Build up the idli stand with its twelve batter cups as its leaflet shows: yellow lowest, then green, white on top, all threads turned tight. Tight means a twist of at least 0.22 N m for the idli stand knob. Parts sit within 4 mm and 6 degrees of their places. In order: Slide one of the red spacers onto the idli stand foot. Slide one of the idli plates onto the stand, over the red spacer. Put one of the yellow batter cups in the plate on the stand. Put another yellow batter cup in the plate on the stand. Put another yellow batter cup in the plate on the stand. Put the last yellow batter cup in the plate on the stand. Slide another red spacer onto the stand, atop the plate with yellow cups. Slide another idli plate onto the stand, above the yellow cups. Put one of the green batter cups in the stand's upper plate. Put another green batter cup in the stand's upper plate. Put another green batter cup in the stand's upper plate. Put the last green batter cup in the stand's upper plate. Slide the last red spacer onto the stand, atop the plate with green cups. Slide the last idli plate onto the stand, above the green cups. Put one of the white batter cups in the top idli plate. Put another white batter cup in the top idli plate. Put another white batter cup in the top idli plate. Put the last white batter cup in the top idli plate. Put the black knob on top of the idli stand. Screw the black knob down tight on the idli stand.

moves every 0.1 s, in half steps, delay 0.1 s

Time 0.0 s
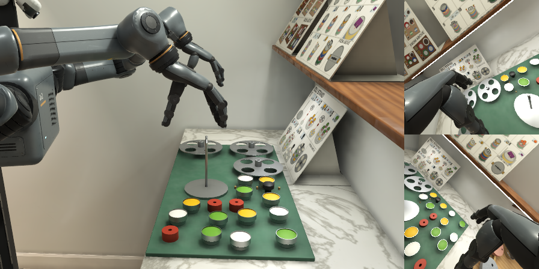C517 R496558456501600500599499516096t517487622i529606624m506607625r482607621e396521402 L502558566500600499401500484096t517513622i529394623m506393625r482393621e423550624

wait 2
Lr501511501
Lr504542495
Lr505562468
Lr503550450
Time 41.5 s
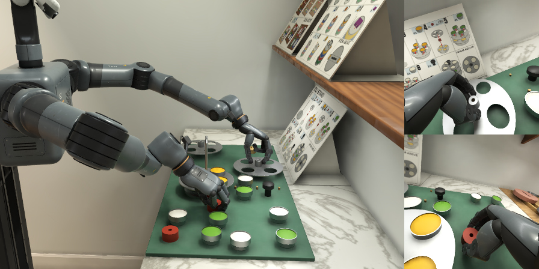C517 R510632499518594529586500449033t517522623i526571625m506572624r487540564e454558418 L550628572500594466400501501027t517477624i525433625m506433625r487460566e442560617

R499440508500486500500t501514497i499492498m500492498r500500497e488462488 Lt500495500i500505500m500505500
R498420516500476500500r500500497e481454482 Lt500495500i500501500m500506500
R496410527500468500500r500500497e480450485 Lt500495500i500499500m500506500
R495408535500466500500e485452492 Lt500496499i500504499m500502499
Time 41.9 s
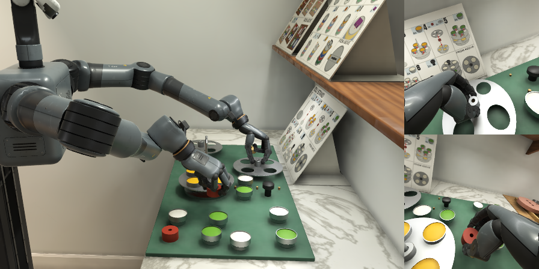C517 R510619502514594531592500460033t516521623i526571624m506572624r487540560e451551415 L550628571500594466400501501018t517472624i525436625m506439625r487460566e443560617

R495410539500466500500e490458499 Lt501490497i499508498m500505497r500500498
R494412541500466500500t502515497r500501499e492460503 L500498498t501487496i499508498m500506496r500500497
R492414544500466500500e495462505 L500482498t501486496i499508498m500507497r500500497
R491416550500466500500e502466512 L495460497r500500497
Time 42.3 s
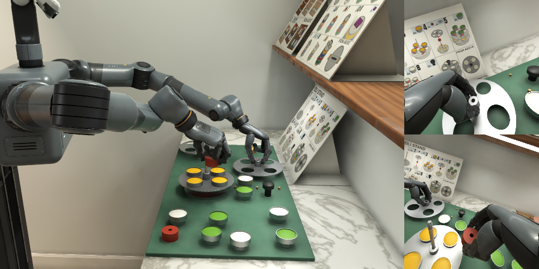C517 R508599511506594534599499485033t516521623i526571624m506572624r487541558e448541414 L550628571500594466400500501016t517470623i525437625m506439625r487460564e443560617

R491426562500468500500r500501499e515472522 L482434486500496500500t502486496m500507497r500500497
R486440571500468500500e527480535 L466418474500492500500r500500497
R485464569500474500500e531490536 L452416462500490500500t502483495i499510497m500507497r500500497
R488488558502482500500e529498534 L443426455500490500500t502482494i499511496m500508496
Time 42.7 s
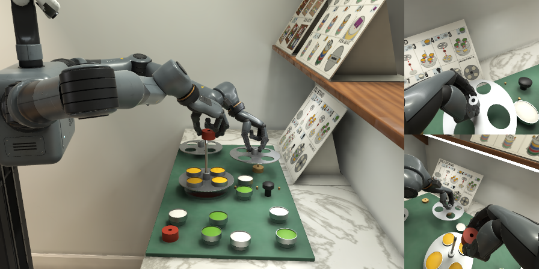C517 R506584525497594534600500510033t516521623i526571624m506572624r487542557e451535419 L546613567502594466400501497015t517470623i525437625m506440624r487460560e440553621

R495504535502490500500 L450442461t502481493m500509496r500499498
R498510512 L466458471498496502500r500499498
Rr500501499 L483478482
hold
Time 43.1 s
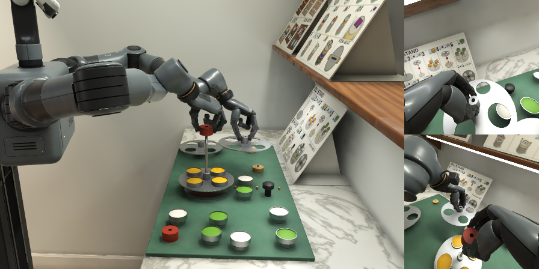C517 R505585532495594534599500516033t516521623i526571624m506572624r487542557e456535424 L536602560503594465400501492014t517469623i525437625m506440624r487459558e435546626

L500498500500500500500t503482494r500499499
L500498502
hold
hold
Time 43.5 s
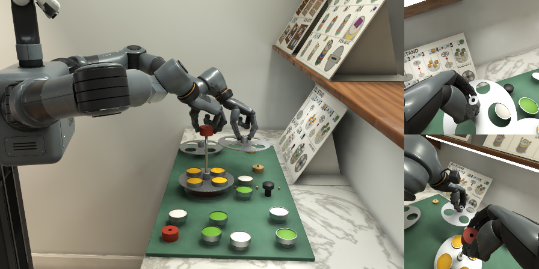C517 R505585532495594534599499516033t516521623i526571624m506572624r486543556e456535424 L536602560503594466400500492014t517470623i525437625m506440624r487458557e435545626

R500502500
R500506500502500500500
R500512500
R500516500
